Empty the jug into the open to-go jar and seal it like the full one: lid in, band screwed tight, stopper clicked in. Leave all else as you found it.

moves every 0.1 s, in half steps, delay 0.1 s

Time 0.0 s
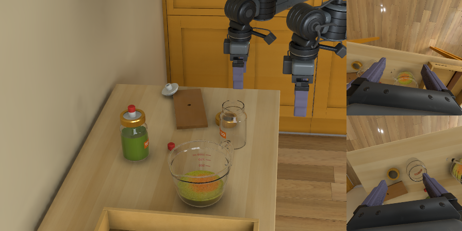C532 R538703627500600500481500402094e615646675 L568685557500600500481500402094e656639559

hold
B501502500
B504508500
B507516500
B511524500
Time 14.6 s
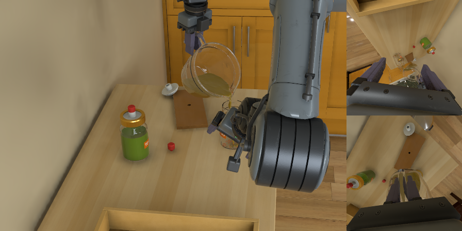C532 R505689650491599511577500564019e570589677 L522687524482571568419450530094e530611404

R506482493503500503500
R504482493505500506500
R504484493505500504500
R506484493505500504500
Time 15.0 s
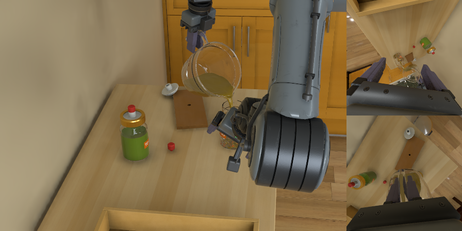C532 R506686649485597517577500564019e572588677 L522687524482571568419450530094e530611404

R506484493505500504500
R508484494503500503500
R507482492503500503500
R507482492505500506500
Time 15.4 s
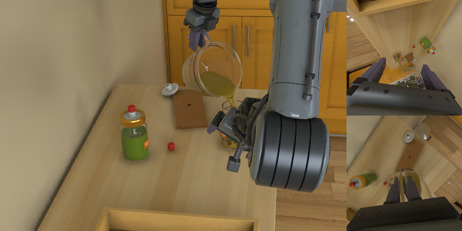C532 R507684647481596522577500564019e572587677 L522687524482571568419450530094e530611404

R509484492505498506500
R509484492505498504500
R507482492505500504500
R505482489505500506500
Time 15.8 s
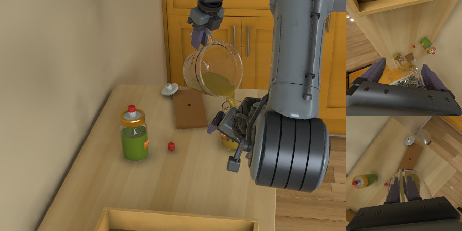C532 R509681645477593528577500564019e573586677 L522687524482571568419450530094e530611404

R509484490505500504500
R511486493507500504500
R507486490507500506500
R509486490505500506500
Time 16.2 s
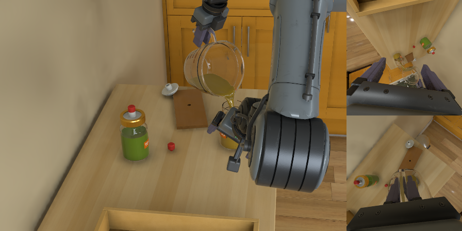C532 R511679643472590534577500564019e573588677 L522687524482571568419450530094e530611404

R509486490505500504500
R511486491507500504500
R510486488507500506500
R509488490507500506500
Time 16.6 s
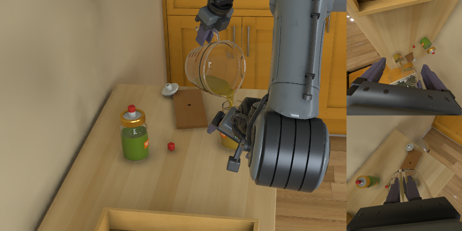C532 R513676641468587538577500564019e573591676 L522687524482571568419450530094e530611404

R503488482505498506500e513550483
R501490482505498506500e542572471
R512492493505502504500e560570466
R515490500507502504500e561548470
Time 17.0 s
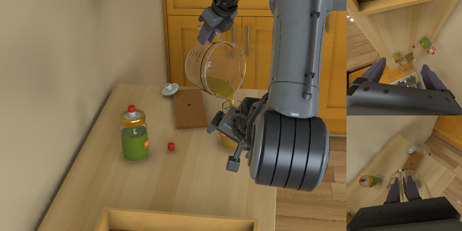C532 R514675638464583542576501565019e580604670 L522687524482571568419450530094e530611405

R512488495508502507500e548530479
R511488491508502507500e528516490
R512488487508500507500e515508500
R512488489508500507500e505506504
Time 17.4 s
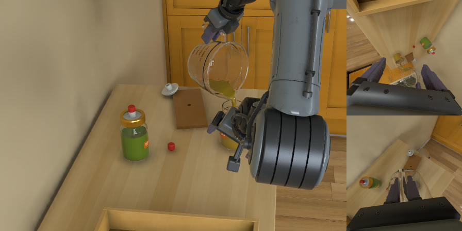C532 R517673636460578548577500564019e587608666 L522687524482571568419450530094e531611405

R512490489507500506500e501506504
R510490488507500506500e498506506
R507492492507500506500e498506506
R505494497505500504500e496504505
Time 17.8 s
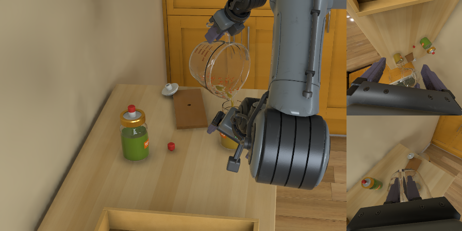C532 R519671634456573552577500564019e587609666 L522688524482571568419450530094e531611405

R502496501e497502503
R500496500502500501500e499502502
Re499502502
R502496501502500501500
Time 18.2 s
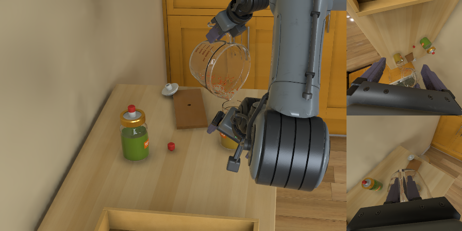C532 R519671633455571554577500564019e586609666 L522688524482571568419450530094e530611405

hold
hold
hold
hold
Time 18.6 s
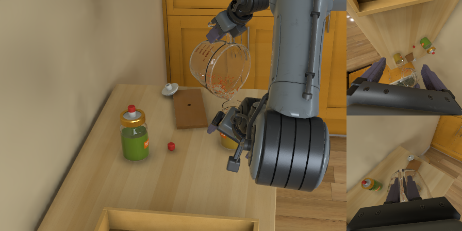C532 R519671633455571554577500564019e587609666 L522687524482571568419450530094e530611405

R498498501
hold
hold
hold
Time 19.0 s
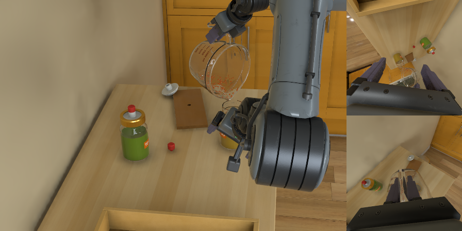C532 R519671633455571554577500564019e586609666 L522687524482571568419450530094e530611405

R500498500
hold
hold
hold
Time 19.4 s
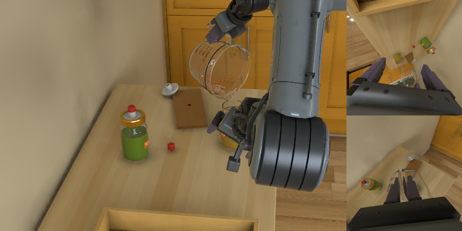C532 R519672633455571554577500564019e586609666 L522687524482571568419450530094e530611405

hold
hold
hold
hold
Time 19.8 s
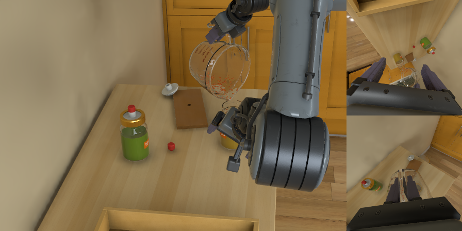C532 R519672633455571554577500564019e586609666 L522687524482571568419450530094e530611405

hold
hold
hold
hold
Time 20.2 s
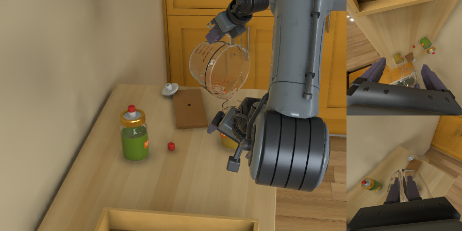C532 R519672633455571554577500564019e586609666 L522687524482571568419450530094e530611405

hold
hold
hold
hold
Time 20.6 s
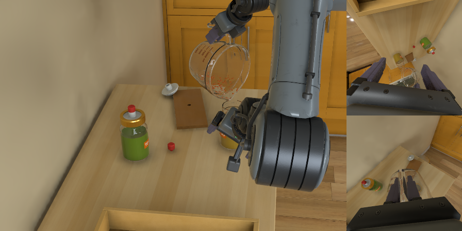C532 R519672633455571554577500564019e586609666 L522687524482571568419450530094e530611405

hold
hold
hold
hold
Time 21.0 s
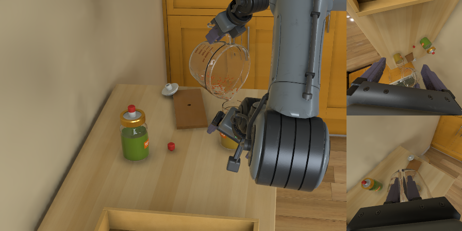C532 R519672633455571554577500564019e586609666 L522687524482571568419450530094e530611405

hold
hold
hold
hold
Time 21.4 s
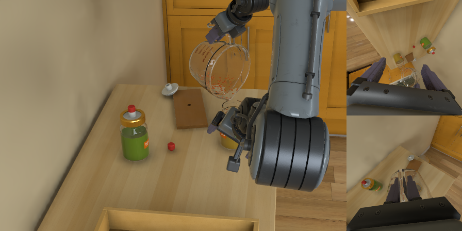C532 R519672633455571554577500564019e586609666 L522687524482571568419450530094e530611405

hold
hold
hold
hold
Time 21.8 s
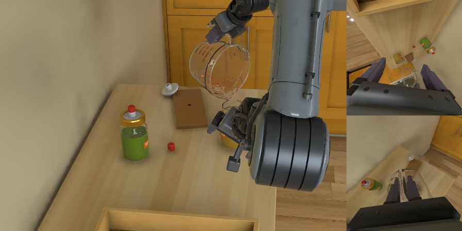C532 R519672633455571554577500564019e586609666 L522687524482571568419450530094e530611405

hold
hold
hold
hold
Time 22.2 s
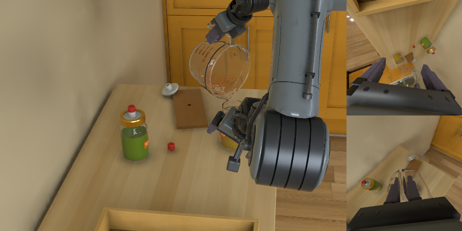C532 R519672633455571554577500564019e586609666 L522687524482571568419450530094e530611405

hold
hold
hold
hold
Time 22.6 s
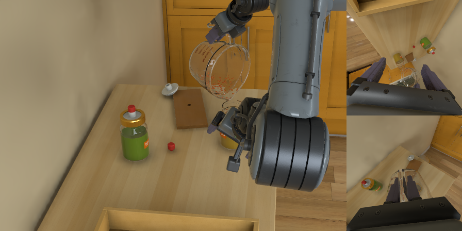C532 R519672633455571554577500564019e586609666 L522687524482571568419450530094e530611405

hold
hold
hold
hold
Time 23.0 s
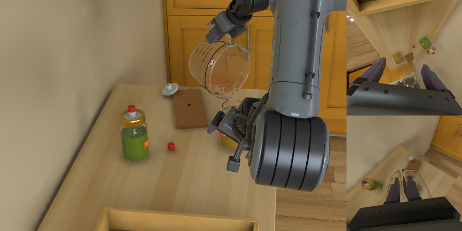C532 R519672633455571554577500564019e586609666 L522687524482571568419450530094e530611405

hold
hold
hold
hold
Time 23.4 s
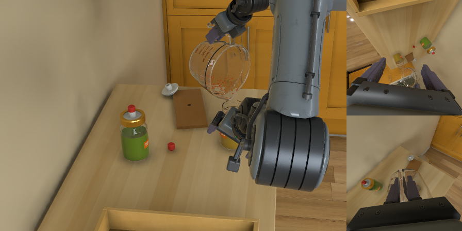C532 R519672633455571554577500564019e586609666 L522687524482571568419450530094e530611405

hold
hold
hold
hold
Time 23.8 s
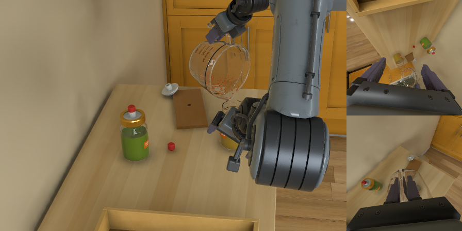C532 R519672633455571554577500564019e586609666 L522687524482571568419450530094e530611405

hold
hold
hold
hold
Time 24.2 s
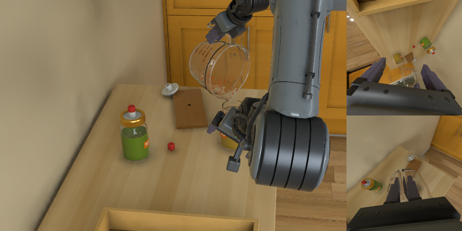C532 R519672633455571554577500564019e586609666 L522687524482571568419450530094e530611405

R495500509497500497500 L499500502500504506500
R487508517490500493500e483470522 L498500501501510517500
R474516532482500484500e462438543 L497498503502514528500
R464524544473500477500e452408548 L495496503503516539500
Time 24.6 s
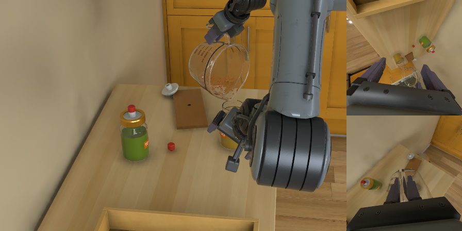C532 R517674636459577549577500564019e582602670 L522687524479568570425443534094e532612405

R457528554467502471500e461418540 L497496503501518544500
R455528551461502470500e476454518 L497498503499518546500
R464522529461508471500e477498501 L496498501496516547500
R479516500462518472500e464522495 L494496500496514549500
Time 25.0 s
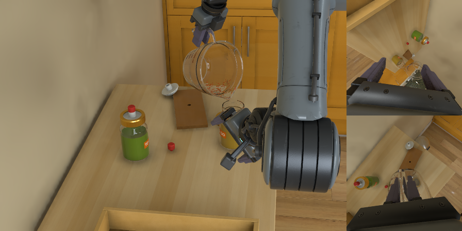C532 R507681646479594526578500563019e575593675 L521687525467559574453422542094e536614405

R496508457465528477500e451526489 L496496499494514548500
R510500424470536483500e456518493 L496498501490512547500
R525502403471540485500e464510495 L496496501488510548500
R526506399470542487500e471502498 L496496501488510548500
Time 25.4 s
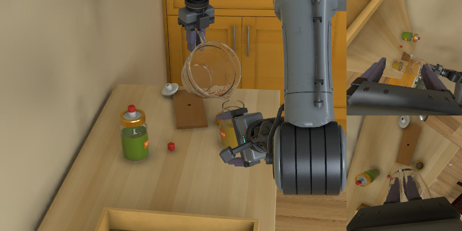C532 R508683635498600504590501543019e566597674 L520686525455549574489414550094e540618408

R526518399470542489500e482500499 L496496501486508546500
R523532402469542493500e497508495 L496496501486506546500
R521546410466542494500e520526489 L498498499484504547500
R518558413465542498500e531532486 L496496499480502546500
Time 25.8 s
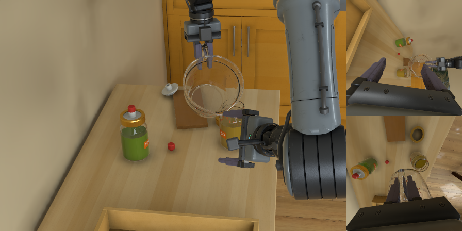C532 R513689614501598482599501511019e565600672 L519685525443538573522422559094e544623412

R516564417466544500500 L496496499478502546500
R515568421466542502500 L496496499478500546500
R513570422467542507500 L496498499479498544500
R510570424468542509500 L496496499477498543500
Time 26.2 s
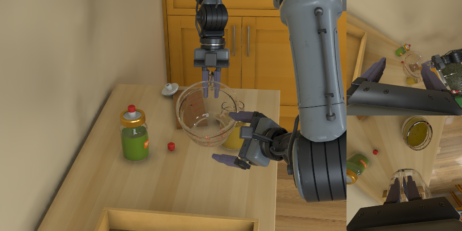C532 R516705596491592461597500477019e573609668 L519684524432528568546445570094e549628417

R510568424467542513500 L497496497473496542500
R510566426468542516500 L497496497473496542500
R512564431472540517500 L496496499473494540500
R511562436476538518500 L496496499473492536500
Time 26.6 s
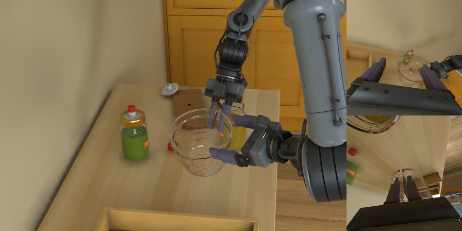C532 R518721580468580449584500446019e584622657 L518683524423517561557477579094e554632423

R509558448481530515500 L498498499479494527500
R507556462486520512500 L498500499486496519500
R502544480489512509500 L496498499
R502530492
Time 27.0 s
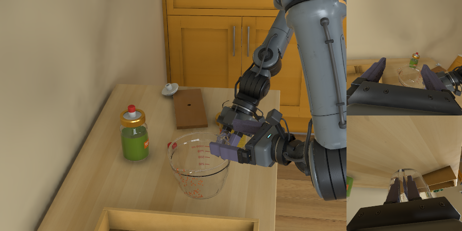C532 R519735569450571449572500430019e590632643 L517683524418510556556500583094e556635426

R500514500 L500500500500500500500
R498508499497500503528
hold
R500504500
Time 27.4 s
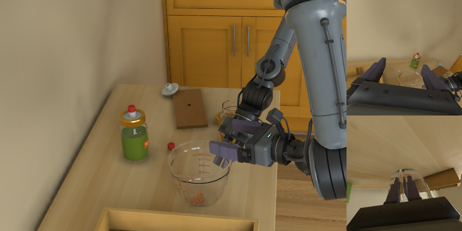C532 R519739569449569448571500430019e589634641 L517683524418510556556500583094e557635426

hold
hold
L500500500
hold
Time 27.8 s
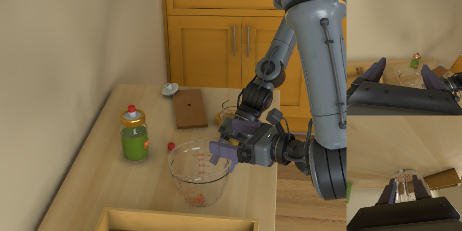C532 R519739569449569448571500429047e589634641 L517683523418510556556500583094e557635426

hold
hold
hold
R502500499
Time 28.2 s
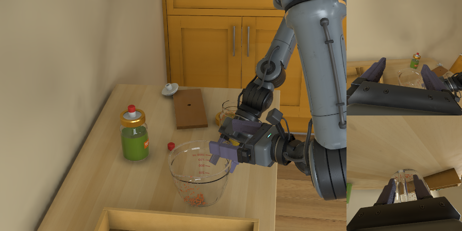C532 R519739569449569448571500429047e589634641 L517683523418510556556500583094e557635426

hold
hold
hold
R507490506
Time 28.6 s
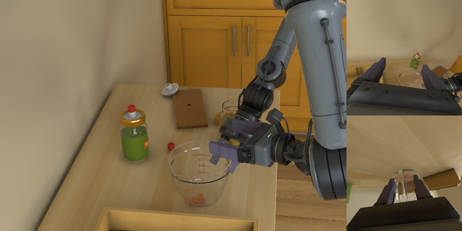C532 R520739569449569448571500429047e589634641 L517683523418510556556500583094e557635426

R514480515
R527464529
R537448538502498499500
R543438544513494498500
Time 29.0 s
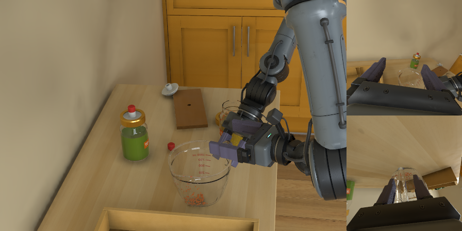C532 R524733573449569449571500430047e594627649 L517683523418510556556500583094e556635426

R541430544522488496500
R537430538531480493500
R531432534536476490500
R529438528534474489500
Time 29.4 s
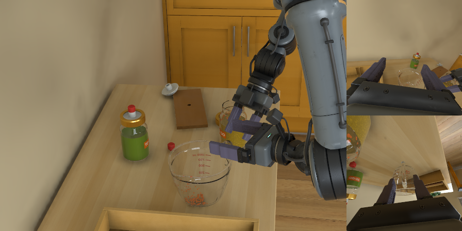C532 R533718582458580458579510439047e595612662 L517683524418510556556500583094e556635426

R524448524530478490500
R516464517521484492500
R510478509512490495500
R505490506505496497500
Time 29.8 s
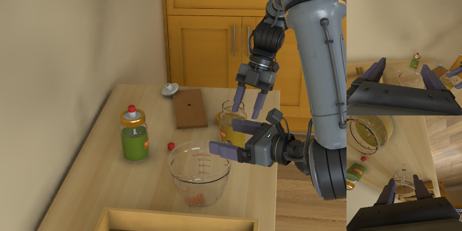C532 R537708587469590469588515454047e593605667 L517683523418510556556500583094e557635426

hold
hold
hold
hold
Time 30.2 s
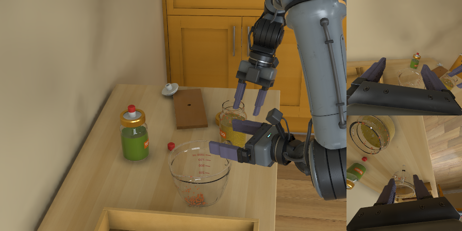C532 R538707587470591470588514455047e592604667 L517683523418510556556500583094e557635426

hold
R499502498
hold
hold
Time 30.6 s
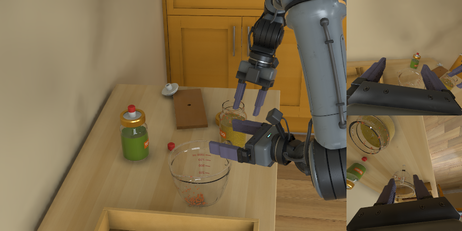C532 R538707587470591470588514455047e592605667 L517683523418510556556500583094e557635426

hold
B500499500
B498495504
B494489510
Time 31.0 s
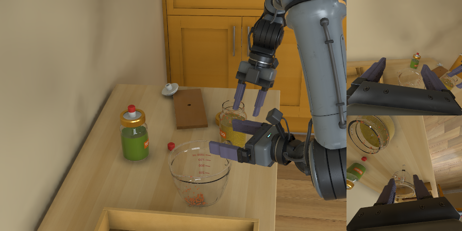C532 R538707587470591470588514455047e592605668 L517683524418510556556500583094e557635427

B490481518
B487472525
B484464532
B481458538
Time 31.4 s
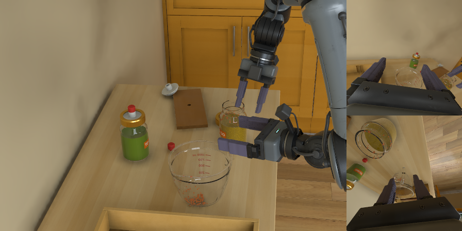C532 R541707594472591468591514461047e590605679 L524683529414510551551500586094e573635437

B479452543
B477447547
B475443551
B474440554
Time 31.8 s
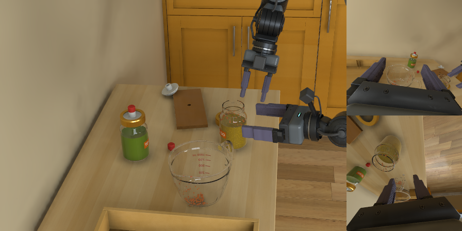C532 R546707610477591465595514474047e582605702 L539683544408510538539500592094e600635460

B474438555
B473438556
B473438556
B474439555
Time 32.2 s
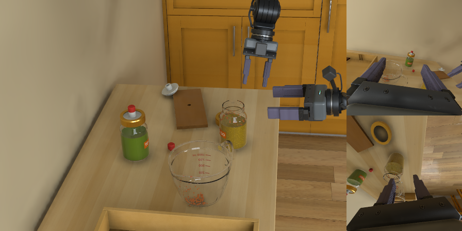C532 R549707630483591461599514490047e569605727 L553683564403510522522500598094e628635492

B475442552
B477446549
B478450545
B480456540
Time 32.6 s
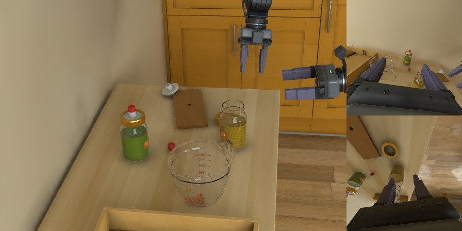C532 R549707649489591459599514506047e553605748 L564683584401510506506500600094e648635524

B483462534
B486470527
B489477521
B493485514
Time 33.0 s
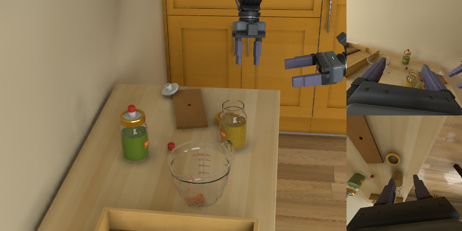C532 R547707662493591458598514516047e543605759 L568683598401510496496500600094e658635544

B497493507
hold
hold
hold
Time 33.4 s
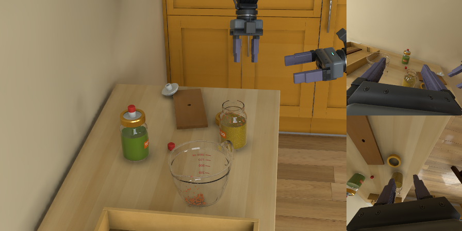C532 R546707663494591458597514518047e542605760 L569683600401510494494500600094e659635547

hold
hold
R496500499
R485502493501500504500
